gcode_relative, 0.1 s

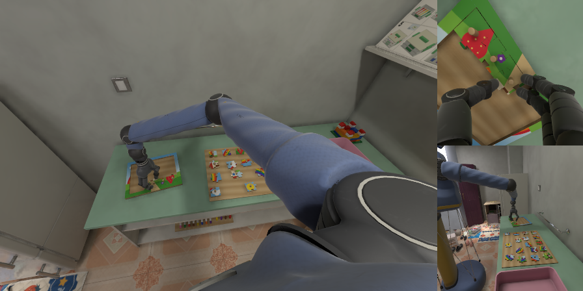R 807 9 34, 0 0 -100, -61 79 0, 38, tips 0 -34 176, 15 30 177, -15 24 177. Base. Head -31 45. Camera 128 -45 901, 60 -36 -71, -51 -86 0

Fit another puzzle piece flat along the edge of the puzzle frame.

G91 G1 X0.0 Y0.0 Z0.0 A0.0 B0.0 C0.0 S40.1
M100 (thumb) 0.0 4.9 0.5
M100 (index) 0.0 -3.6 -0.1
